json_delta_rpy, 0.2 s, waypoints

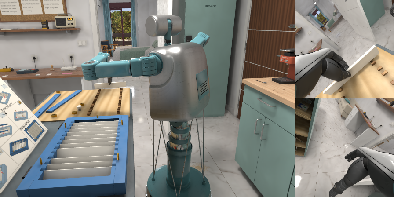R 262 -395 795, -8 0 -100, 100 0 -8, 96, tips 15 -12 123, 21 106 124, 4 106 125. L 547 37 950, 0 0 -100, -60 80 0, 3, tips 15 -39 124, 21 -57 125, 5 -57 125. Base. Camera -499 1140 1340, 52 -79 -33, -84 -54 -2

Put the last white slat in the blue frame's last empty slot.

{"right": {"position": {"x": -0.1, "y": 0.0, "z": -0.1}}, "left": {"position": {"x": -11.8, "y": 15.4, "z": 42.0}, "rotation": {"roll": 0.7, "pitch": 0.7, "yaw": 0.0}, "grip": 0.00, "thumb": {"thumb_x": 1.7, "thumb_y": -15.0, "thumb_z": -5.5}, "index": {"index_x": -0.7, "index_y": 9.9, "index_z": -3.7}, "middle": {"middle_x": 0.2, "middle_y": 5.8, "middle_z": -2.3}}, "base": {"forward": 0.0, "left": 0.1, "turn_left": 0.0}}
